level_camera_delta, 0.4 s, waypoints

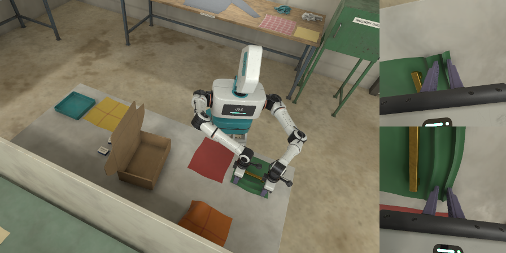R 372 1314 735, 0 100 0, -43 0 -90, 22. L 523 1314 661, 0 100 0, -44 0 -90, 23. Base. Camera 1327, 5 75 65, 100 -7 0

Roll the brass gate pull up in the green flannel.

R500501500500500500494 L500501500500500500494
